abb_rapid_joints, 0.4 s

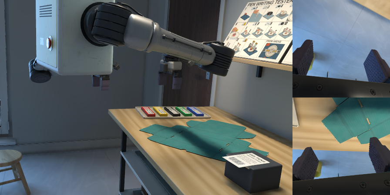R joints 76 13 -83 101 77 -96 85, 451 32 208, 0 0 -100, 2 -100 0, 94. L joints -14 51 7 143 58 -114 40, 266 358 150, 0 0 -100, 1 -100 0, 94. Torso joints 363. Base. Camera -350 -1036 422, 53 82 -21, 85 -53 6
T_ROB_R: MoveAbsJ [75.7,13.4,-82.7,101.3,77.0,-96.4,85.4], vmax, fine, tool0;
T_ROB_R: g_MoveTo 94.0;
T_ROB_L: MoveAbsJ [-14.0,51.0,7.2,143.2,58.4,-113.7,39.7], vmax, fine, tool0;
T_ROB_L: g_MoveTo 94.0;
Set_torso [362.5];
Set_base [0.0,0.0,0.0];

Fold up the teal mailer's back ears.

T_ROB_R: MoveAbsJ [73.4,23.2,-84.6,96.7,74.8,-90.5,64.7], vmax, fine, tool0;
T_ROB_R: g_MoveTo 54.0;
T_ROB_L: MoveAbsJ [10.5,50.3,-24.2,135.3,55.0,-110.2,59.7], vmax, fine, tool0;
T_ROB_L: g_MoveTo 45.2;
Set_base [-0.1,0.1,0.0];
